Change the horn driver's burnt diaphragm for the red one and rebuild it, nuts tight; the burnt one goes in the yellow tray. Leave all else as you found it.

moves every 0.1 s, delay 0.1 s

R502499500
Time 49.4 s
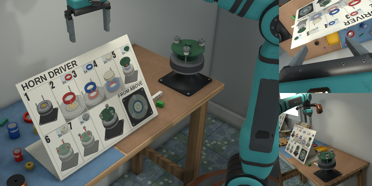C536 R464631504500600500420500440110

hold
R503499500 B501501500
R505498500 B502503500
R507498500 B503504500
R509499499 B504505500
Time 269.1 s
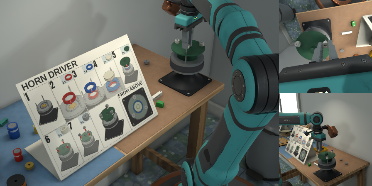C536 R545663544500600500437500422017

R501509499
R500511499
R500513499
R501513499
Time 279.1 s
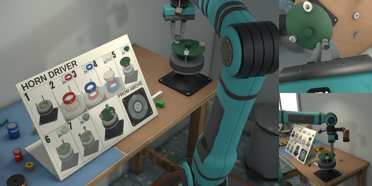C536 R539666566499600500400499500024

R501501499500579500500
R501501499500579500500
R501501499500579500500
R500501499500579500500
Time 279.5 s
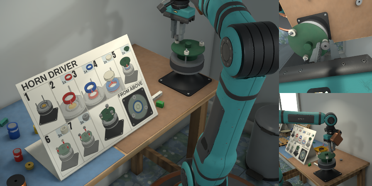C536 R539666566499600500441499581024

R500501499500579500500
R500501499500579500500
R500501499500579500500
R500501499500579500500
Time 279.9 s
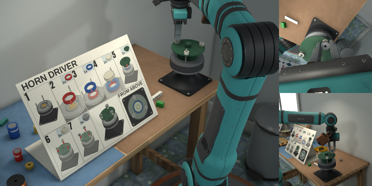C536 R539666566500600501510500599024

R500501499500577500500
R500501499500562500500
R500501499500544500510
R500501500500524500500
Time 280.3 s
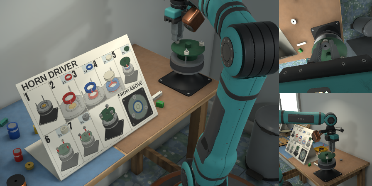C536 R539666566500600500576500565024

R501500500500512500500
R501499499
R501498499500498500500
R500499499500477500500
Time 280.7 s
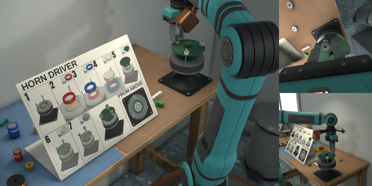C536 R539666566500600500585500553034

R500499499500454500500
R500499499500435500500
R501499499500426500500
R501499499500423500500
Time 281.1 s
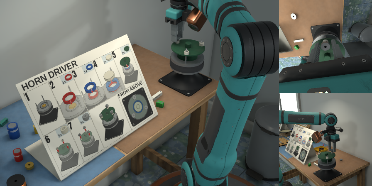C536 R539666566500600500553500585034

R501499499500422500500
R500499499500422500500
R500498499500422500500
R500498499500422500500
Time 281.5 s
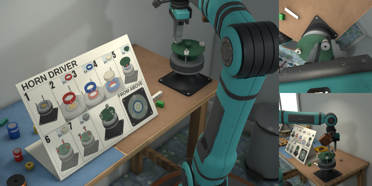C536 R539666566500600500473500596034

R500498499500422500500
R501499499500422500500
R501499499500422500500
R501499499500421501500
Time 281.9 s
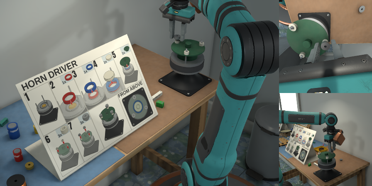C536 R539666566500600500410500545034

R500499499500421501500
R500499499500421501500
R500499499500422500500
R501499499500422500500
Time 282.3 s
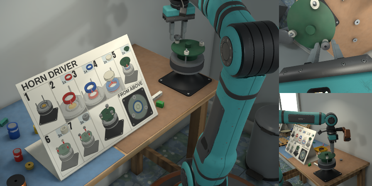C536 R539666566500600499407500463034

R501498499500422501500
R501498499500422501500
R500499499500422501500
R500499499500422500500
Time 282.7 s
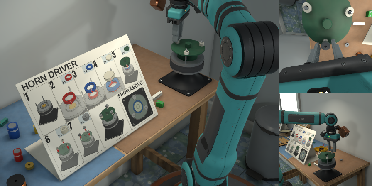C536 R539666566500600500475500403034

R500499499500422500500
R501499499499421500500
R501499499499421500500
R501499500499422500500
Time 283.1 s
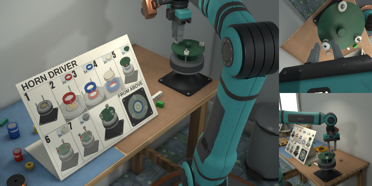C536 R539666566500600500546500411034

R500499500499425500500
R500499500500440500500
R500499499500457500500
R500499499500476500500
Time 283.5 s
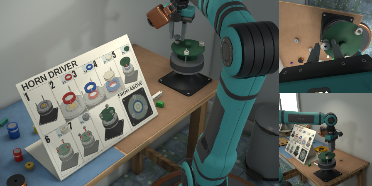C536 R539666566500600500596500472034

hold
hold
R501499499500499500479
hold
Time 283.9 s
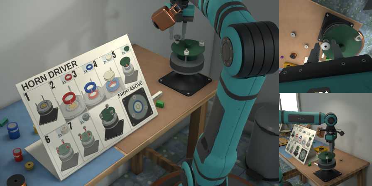C536 R539666566500600500598500481028

hold
hold
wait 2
R501499499500523500500
R501499499500546500500
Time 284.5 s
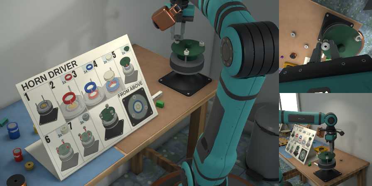C536 R539666566500600500598500481024

R501499499500566500500
R501499499500575500500
R501499499500578500500
R501499499500579500500
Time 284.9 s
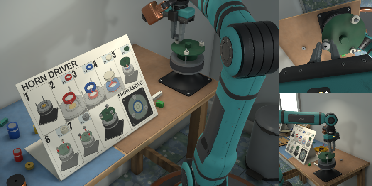C536 R539666566500600500558500418024

R500499499500578500500
R500499499501578500500
R500499499501578500500
R500499499500578500500
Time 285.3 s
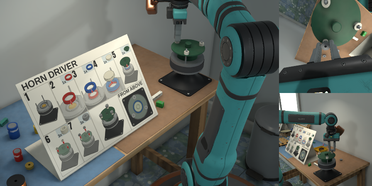C536 R539666566500600500488500401024

R500499499500578500500
R501499499500579500500
R501499499500579499500
R501499499500579499500
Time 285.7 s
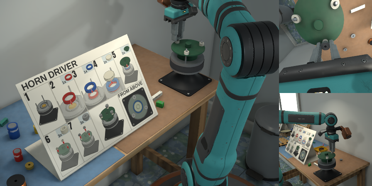C536 R539666566499600500418499442024

R501499499500578499500
R501499499500578499500
R501499499500578499500
R501499499500578499500
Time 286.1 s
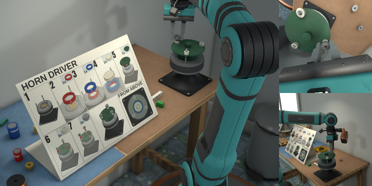C536 R539666566499600500402499522024

R501499499500578499500
R501499499500579499500
R501499499500579500500
R501499499500579500500
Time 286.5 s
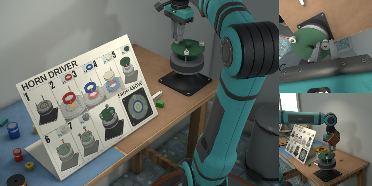C536 R539666566499600500451499587024

R501499499500578500500
R501499499500578500500
R501499499500578500500
R501499499500576500500
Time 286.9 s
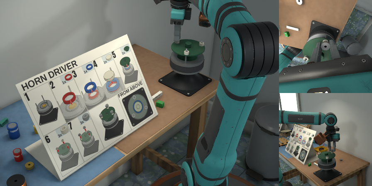C536 R539666566500600501532500595024

R501499499500561500500
R501499499500543500510
R501499499500524500500
hold
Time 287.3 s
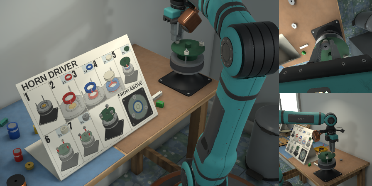C536 R539666566500600500583500556034

hold
R500499499500497500500
R500499499500477500500
R500499499500454500500
